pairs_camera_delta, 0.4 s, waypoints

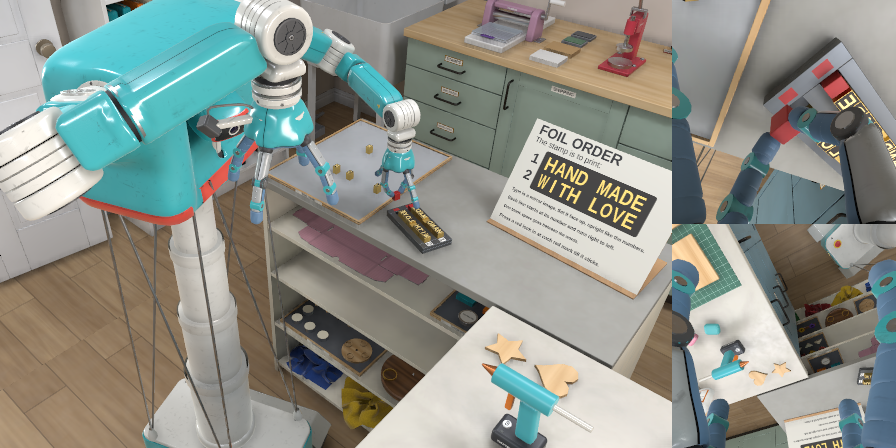R -72 -52 836, -1 79 61, 37 -56 74, 126, tips 0 -73 123, 72 0 123, 0 72 123, -72 0 123. L 156 -86 1618, 0 81 59, 87 -29 40, 14, tips 0 14 123, 88 0 115, 0 -13 124, -89 0 114. Base. Camera 990, 1 -79 -61

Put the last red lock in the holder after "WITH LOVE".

R: position x=+0 y=+0 z=+0 ring ring_x=+0 ring_y=+0 ring_z=+0 | L: position x=+10 y=+21 z=-2 rotation rx=+0.0 ry=+2.4 rz=+1.9 grip=-14 thumb thumb_x=+0 thumb_y=-4 thumb_z=-2 index index_x=+4 index_y=+0 index_z=-4 middle middle_x=+0 middle_y=+5 middle_z=-3 ring ring_x=+0 ring_y=+0 ring_z=+0 | base forward=+0 left=+0 turn_left=+0.0
